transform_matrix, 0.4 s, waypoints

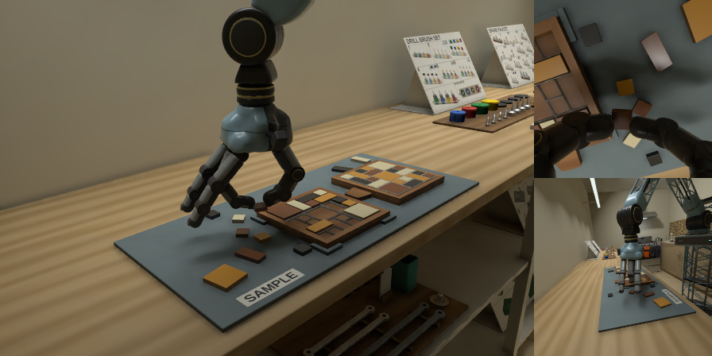R 771 145 64, 1 1 -100, 62 78 2, 14, tips 0 -21 158, 30 116 164, 0 17 160, -30 116 164. Camera 378 738 376, 50 -79 -35, -85 -52 -3
matrix: -0.782 0.623 0.015 0.771 0.623 0.782 0.010 0.145 -0.005 0.017 -1.000 0.064; gripper: 0.014; thumb: 0.000 -0.021 0.158; index: 0.030 0.116 0.164; middle: 0.000 0.017 0.160; ring: -0.030 0.116 0.164

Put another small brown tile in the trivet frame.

matrix: -0.918 0.398 0.004 0.683 0.398 0.918 0.008 0.124 0.000 0.009 -1.000 0.059; gripper: 0.000; thumb: 0.000 -0.021 0.157; index: 0.030 0.115 0.164; middle: 0.000 0.014 0.159
